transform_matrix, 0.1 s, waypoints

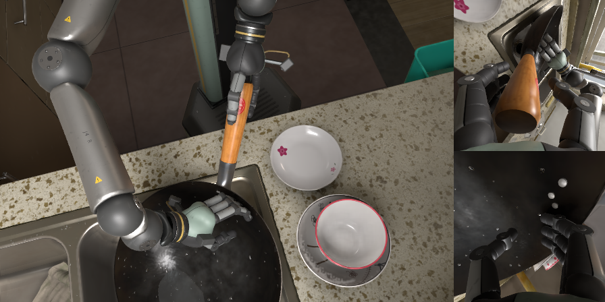R 601 -393 107, 21 70 -68, -39 70 60, 39, tips 0 -29 145, 23 27 146, 0 28 146, -23 28 146. L 435 -274 245, 49 -55 -67, 45 -50 74, 65, tips 0 42 145, 23 -41 147, 0 -41 147, -23 -41 147. Camera 794 -476 978, -37 17 -91, 54 84 -6
right matrix: -0.895 -0.392 0.213 0.601 -0.138 0.697 0.703 -0.393 -0.424 0.600 -0.678 0.107; gripper: 0.039; thumb: 0.000 -0.029 0.145; index: 0.023 0.027 0.146; middle: 0.000 0.028 0.146; ring: -0.023 0.028 0.146
left matrix: 0.748 0.450 0.488 0.435 0.664 -0.502 -0.554 -0.274 -0.005 0.738 -0.674 0.245; gripper: 0.065; thumb: 0.000 0.042 0.145; index: 0.023 -0.041 0.147; middle: 0.000 -0.041 0.147; ring: -0.023 -0.041 0.147

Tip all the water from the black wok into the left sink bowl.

right matrix: -0.897 -0.386 0.214 0.600 -0.133 0.699 0.703 -0.387 -0.421 0.602 -0.678 0.107; gripper: 0.040; thumb: 0.000 -0.030 0.145; index: 0.023 0.050 0.147
left matrix: 0.748 0.451 0.487 0.435 0.664 -0.502 -0.555 -0.274 -0.006 0.738 -0.675 0.246
